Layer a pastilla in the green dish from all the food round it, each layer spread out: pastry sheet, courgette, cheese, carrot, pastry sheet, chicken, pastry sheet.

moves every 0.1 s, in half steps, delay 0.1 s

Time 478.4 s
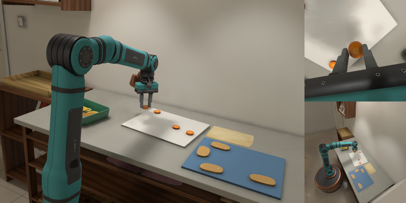C520 R493630589501600500407501463032

R359500503
R359500503
R358500501
R359500503
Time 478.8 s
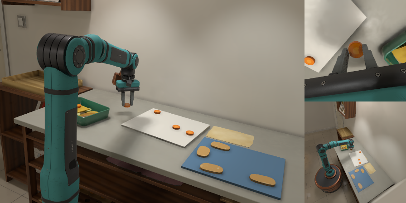C520 R470630590501600500407501463032

R357498504
R359500503
R359500503
R359500503
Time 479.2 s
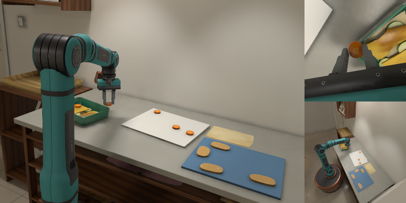C520 R443630591501600500407501463032

R359498503
R359498503
R360498502
R377500503
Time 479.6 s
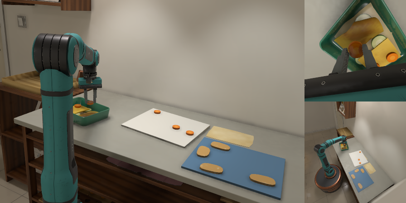C520 R422630592501600500407501463032

R398500501
R436500501
hold
hold
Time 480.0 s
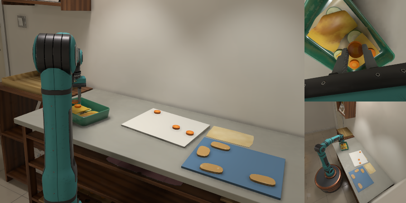C520 R403630592501600500407501463032

hold
hold
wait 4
R503516496
R504538498
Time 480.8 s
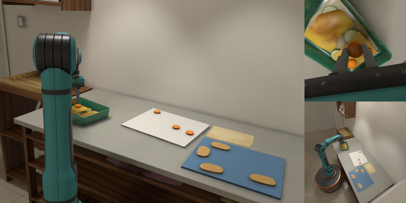C520 R402630593500600500407500463032

R504556498
R502562499
R501554497
R501542497
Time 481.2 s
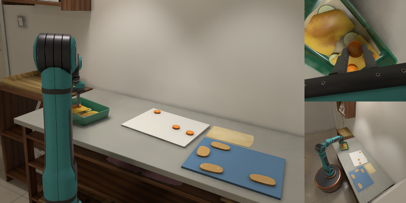C520 R403640593500600500407500463032

R501526497
R501516497500500500510
R501508497
hold
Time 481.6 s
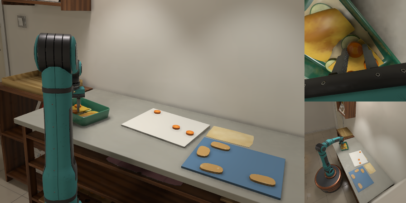C520 R403645593500600500407500463042

hold
hold
hold
R509472500
R522446505500500500503
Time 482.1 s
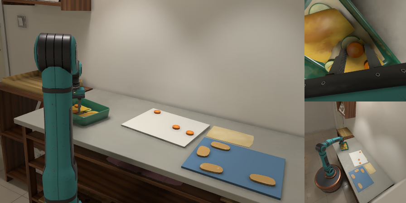C520 R403645593500600500407500463042

R557432512
R589440518
R615460525
R628478528
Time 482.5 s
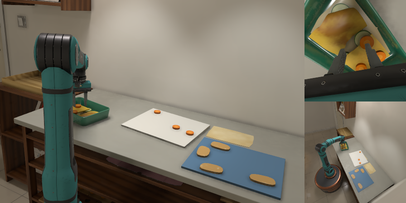C520 R413635595500600500407500463045

R633490530
R636496531500500500504
R636498531
R638498530502500499505
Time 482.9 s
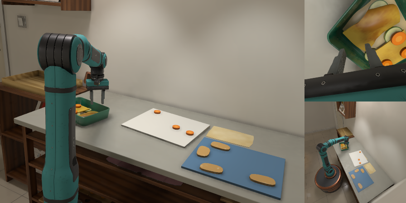C520 R435634600499600500407499463045

R638500530
R636498531501500497507
R636500531
R636500531
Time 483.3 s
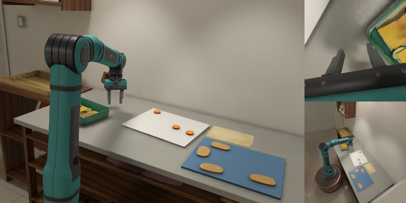C520 R458634606499600500407499463052

R636498531
R636498531
R636498531
R636500531
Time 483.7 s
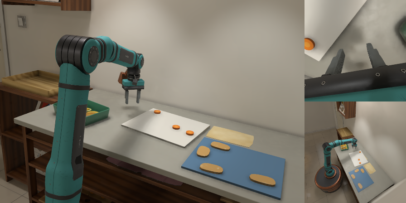C520 R484634612499600500407499463052

R636498531
R631498531
R618498526
R596498522
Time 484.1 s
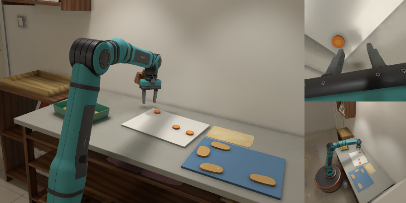C520 R504634616499600500407499463052

R560498513
R529498505
hold
hold
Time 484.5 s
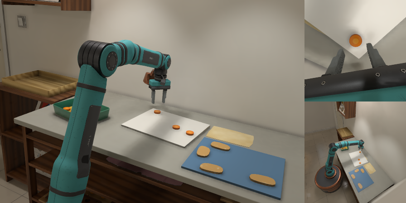C520 R514634618500600500407500463052

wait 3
R497498499
hold
R496496500
R497496499
hold
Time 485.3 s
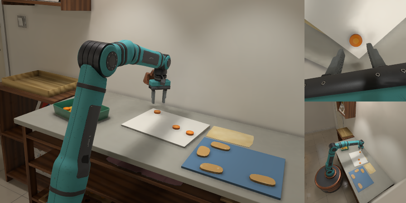C520 R514634619500600500407500463052

hold
R498530496
R497560495
R497576495
R498564496
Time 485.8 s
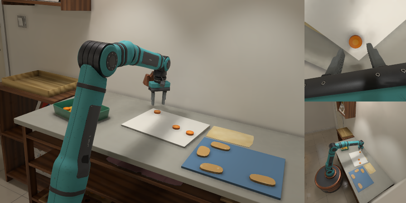C520 R514638618500600500407500463052

R499542498
R499524498
R499510498
hold
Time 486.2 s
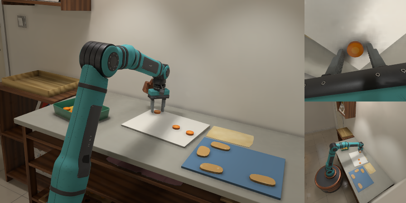C520 R514648618500600500407500463052

hold
R497498499501500502479
hold
hold
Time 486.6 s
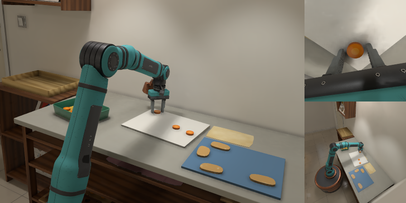C520 R513648618500600500407500463040

hold
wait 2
R497470499
R491444495
R474414488
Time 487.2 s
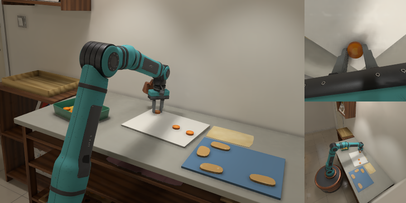C520 R513647618499600500407499463033

R452404479
R422418469
R401442462
R385470457
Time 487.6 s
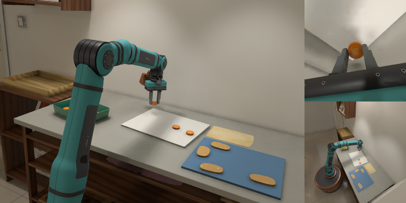C520 R506633616499600500407500463033

R379488453
R376496452500500500500
R376498452
R376498452500500500500
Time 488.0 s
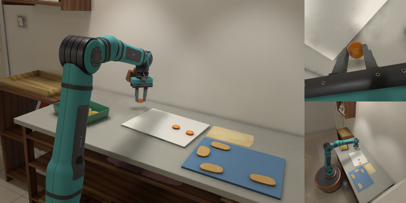C520 R487630608500600500407500463033

R377498454
R376498452
R376498452
R376498452
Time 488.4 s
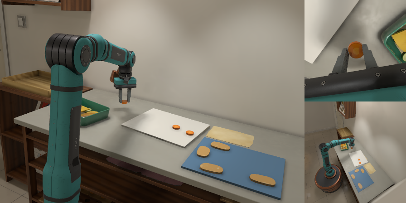C520 R465630601501600500407501463033

R376498452
R377500454
R378498451
R378498451
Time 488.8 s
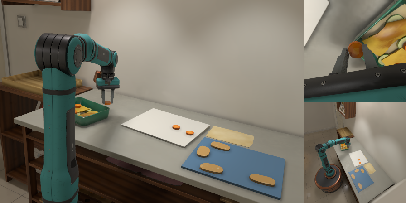C520 R444630593501600500407501463033

R380498452
R393498459
R412498466
R445498478
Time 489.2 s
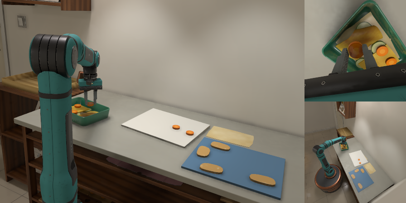C520 R424630586501600500407501463033

hold
hold
hold
R499496498
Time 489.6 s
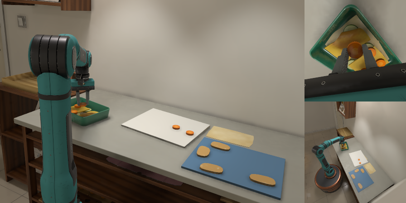C520 R417630583500600500407500463033

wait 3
R501498497
hold
hold
R501528497
R503558496
R501572497
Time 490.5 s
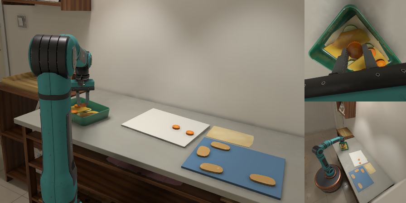C520 R417632583500600500407500463032

R501564497
R501542497
R501526497500500500510
hold
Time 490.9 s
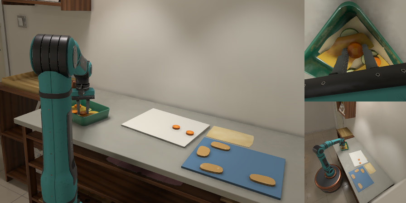C520 R417643583500600500407500463035

hold
hold
hold
hold
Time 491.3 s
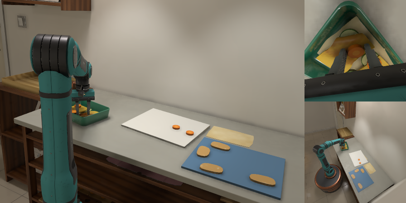C520 R417644583500600500407500463042

R510474497
R525452497500500500503
R559440493500500500503
R591448491
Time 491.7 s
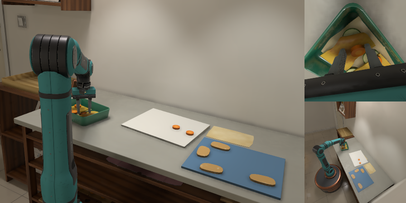C520 R421638583500600500407500463045

R616466487
R627482486
R632492486
R634496487501500497504
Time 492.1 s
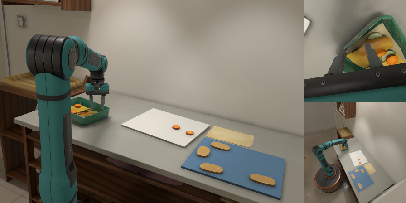C520 R441634581499600500407499463045

R634496487
R633498485
R632498486
R632498486499500498503
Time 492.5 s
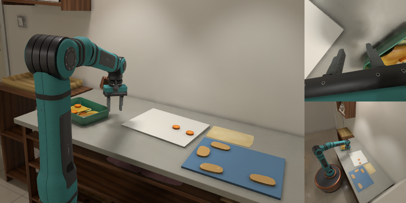C520 R461634579500600500407500463049

R632498488
R634498487
R634498487
R633498485
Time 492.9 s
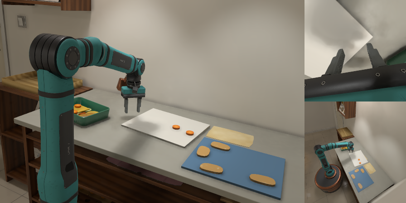C520 R483634577500600500407500463052

R633498485
R632498488
R632498488
R632498488
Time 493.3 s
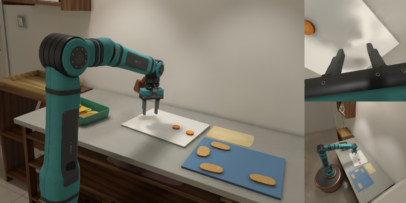C520 R505633575500600500407500463052

R632498486
R630498487
R615498490
R596498491
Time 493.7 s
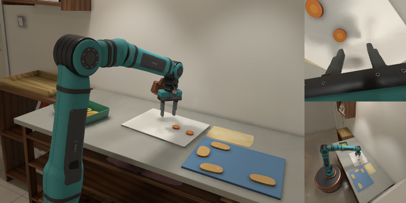C520 R528633573500600500407500463052

R559498493
R530498497
hold
hold
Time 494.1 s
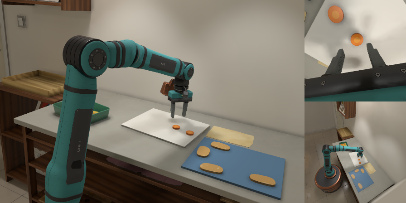C520 R538633572500600500407500463052

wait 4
R496498500
hold
hold
hold
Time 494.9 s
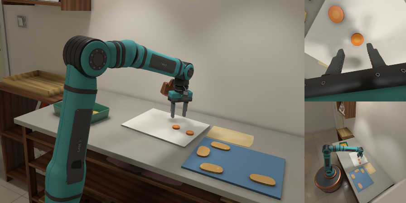C520 R538634572500600500407500463052

R493530495
R491562491
R491576491
R495566494
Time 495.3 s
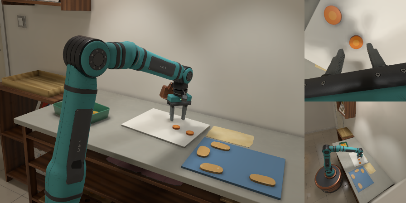C520 R537640571500600500407500463052

R496544497
R496526497
R497510499
hold
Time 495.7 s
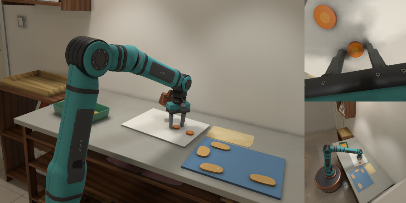C520 R537648571500600500407500463052

hold
R497498499500500500479
hold
hold
R499496498500500500497
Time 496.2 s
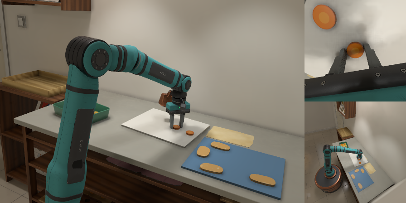C520 R536648571500600500407500463033

hold
hold
hold
hold
R496470500
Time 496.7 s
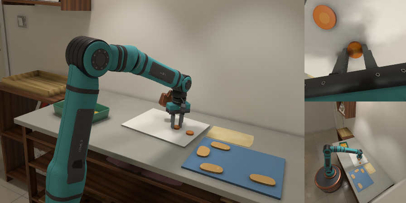C520 R537648571500600500407500463032

R490442503
R470412508
R446404513
R415420522
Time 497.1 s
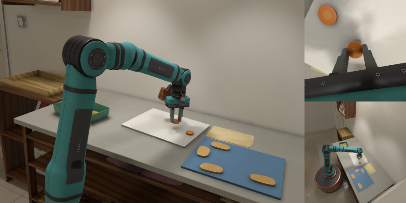C520 R533637572500600500407500463032

R392444529
R376472534
R370486535
R368494536
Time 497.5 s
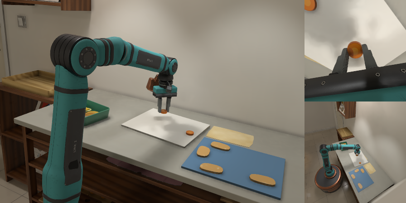C520 R514630577501600500407500463032

R368498536
R368498536
R368500536
R368498536
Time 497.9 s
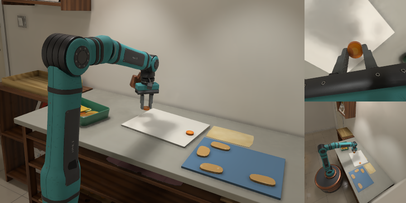C520 R495629583501600499407501463032

R368498536
R369498533
R370500535
R370500535
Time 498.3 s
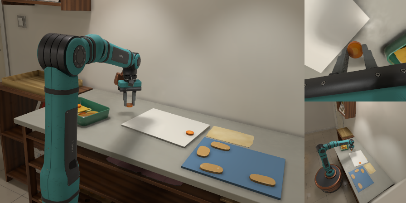C520 R473629590501600500407501463032

R368500536
R368498536
R368498536
R368498536
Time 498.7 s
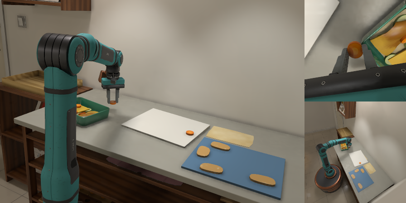C520 R450629596501600500407501463032

R368498536
R370498535
R373498536
R386500532
